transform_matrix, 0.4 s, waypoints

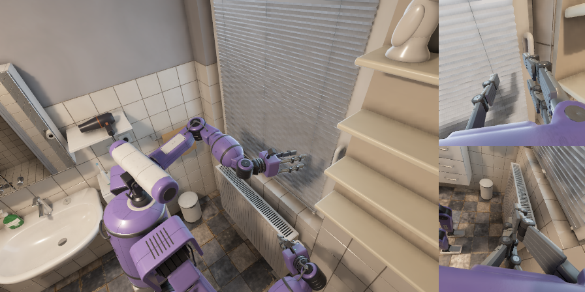R 464 -280 1030, 22 80 -56, 97 -23 5, 0. L 658 -145 1363, 96 -27 -11, -27 -96 4, 53. Camera 39 -607 2064, 36 68 -64, 83 -54 -11
right matrix: 0.084 0.973 0.216 0.464 0.551 -0.226 0.803 -0.280 0.830 0.051 -0.555 1.030; gripper: 0.000
left matrix: 0.115 -0.266 0.957 0.658 0.006 -0.963 -0.268 -0.145 0.993 0.036 -0.110 1.363; gripper: 0.053

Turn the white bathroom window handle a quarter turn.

right matrix: 0.074 0.994 0.081 0.439 0.637 -0.109 0.763 -0.290 0.767 -0.004 -0.642 0.948; gripper: 0.001
left matrix: -0.003 -0.343 0.939 0.717 0.003 -0.939 -0.343 -0.216 1.000 0.002 0.004 1.359
